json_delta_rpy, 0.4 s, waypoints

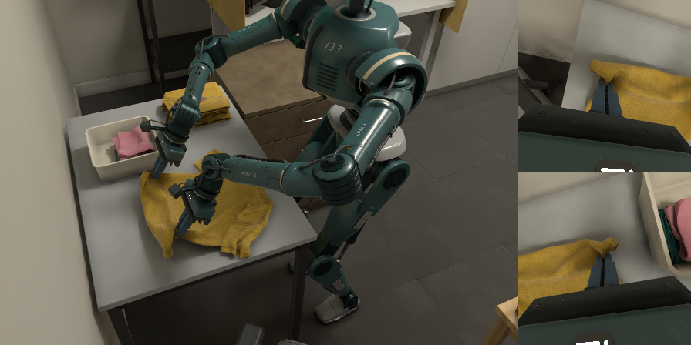R 598 -50 80, 53 0 -85, 0 -100 0, 3. L 587 186 86, 53 -1 -85, -1 -100 1, 4. Base. Camera 694 967 988, -28 -68 -68, -92 38 0

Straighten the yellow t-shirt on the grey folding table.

{"right": {"position": {"x": -29.6, "y": -1.4, "z": 13.3}, "rotation": {"roll": 0.2, "pitch": 0.4, "yaw": 0.1}, "grip": 0.01}, "left": {"position": {"x": -30.5, "y": 0.7, "z": 12.0}, "rotation": {"roll": 0.1, "pitch": 0.0, "yaw": 0.0}, "grip": 0.00}}
